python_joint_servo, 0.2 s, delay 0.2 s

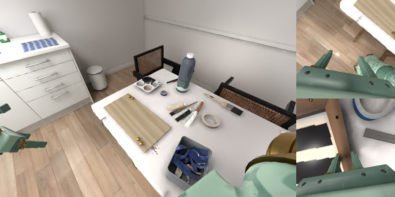R joints -41 14 99 66 82 -110 -81, -236 -623 783, 2 0 -100, 24 -97 1, 32. L joints 59 50 -51 102 98 -92 19, 539 235 938, 28 -31 -91, -76 -65 -1, 80. Torso joints 324. Base. Head -29 44. Camera 144 -37 1364, 63 -35 -69, -48 -88 0
right.servo_j([-0.712, 0.251, 1.731, 1.157, 1.425, -1.915, -1.420])
right.gripper.move(0.032)
left.servo_j([1.028, 0.872, -0.890, 1.778, 1.716, -1.607, 0.339])
left.gripper.move(0.080)
torso.move(0.324)
base.move(0.000, 0.000, 0.000)
head.move(-0.498, 0.764)

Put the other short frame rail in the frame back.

right.servo_j([-0.694, 0.260, 1.720, 1.111, 1.387, -1.860, -1.470])
right.gripper.move(0.000)
left.servo_j([1.032, 0.871, -0.892, 1.786, 1.714, -1.612, 0.351])
